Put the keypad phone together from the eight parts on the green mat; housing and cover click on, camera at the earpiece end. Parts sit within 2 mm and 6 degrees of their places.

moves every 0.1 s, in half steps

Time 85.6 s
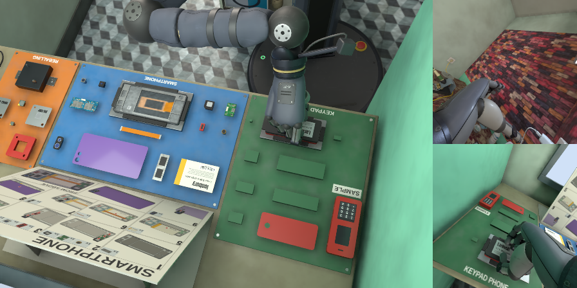C568 R522694331523597494472500404010t517529607i518564608m507544574r490540566l479539560e443665385 L632629327459495409414536536096t515512623i521394624m504394625r487393622l472396602e634712418

Rt500501500i500499500r500500501l500501500
Rt500503499i500497499r500501500l500500499
Rt500500501i500502501r500500501l500500501
hold
hold
R500504500
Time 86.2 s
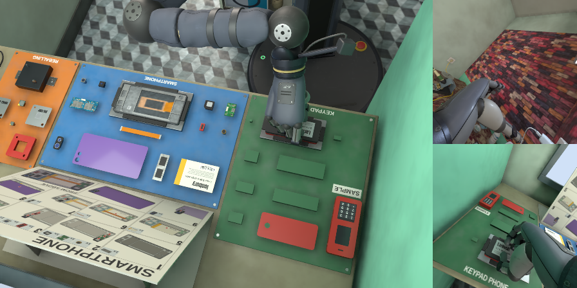C568 R522694331523597494472500404008t517530606i518563608m507544574r490540566l478539560e443664385 L632629327459495409414536536096t515512623i521394624m504394625r487393622l472396602e634712418

R500512500
R500518500
R500520500
R500526500501500502500
R500528500t500500501i499501501
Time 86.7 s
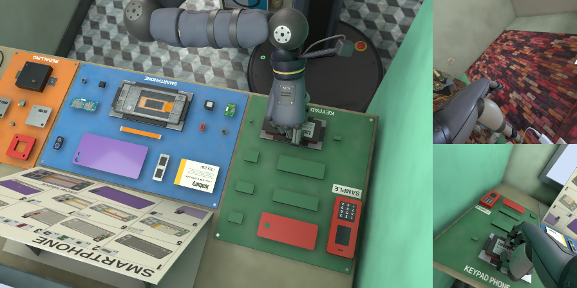C568 R523696331523597492472499404008t518531605i518564607m507544574r490540566l478539560e443666385 L632629328459495409414536536096t515512623i521394624m504394625r487393622l472396602e634712419

R499530498
R499530498
R497532499t500500502i500499501r500500499l500500499
Rt500503501i500496500m500500498r500500498l501500498
Rt500506500i501494499m500500497r500500497l501500497
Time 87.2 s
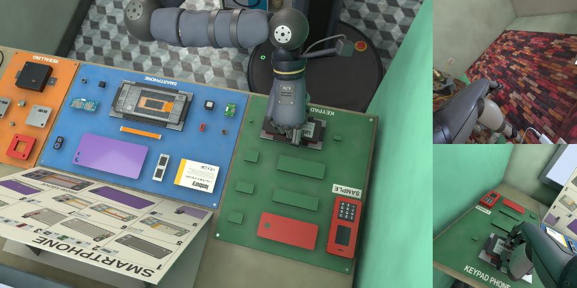C568 R523696331523597492472498404007t518532604i518564606m507544573r490540566l479539559e443666386 L632629328459495409414536536096t515512623i521394624m504394625r487393622l472396602e634712419

Rt500506499r500500497
Rt500504500m500500497r500500497l501500497
Rt499500502m500500497r500500497
Rt499497504i499501503m500500497r500500497l501500498
Ri499503504m500500497r500500497l500500498
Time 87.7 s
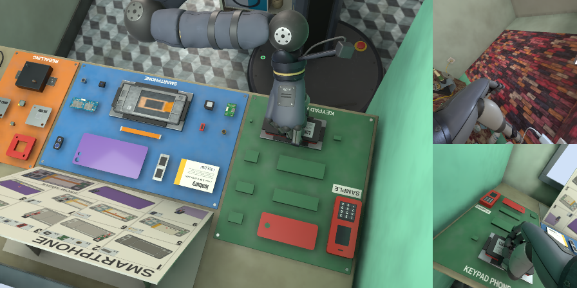C568 R523697331522597492472498404000t519538601i519557603m507544569r490540562l479539556e443666386 L632629328459495409414536536096t515512623i521394624m504394625r487393622l472396602e634712419

Rt499495504m500500497l500500498
R498502496500500500500i499504504
R499502498502500499500t499492505i499507504m499500500r500501500l500501500
R501504502503500501500t498486506i498513503m500500505r500501503l500500503
R500496504t497483504i497518502m500499507r500500504l500499503
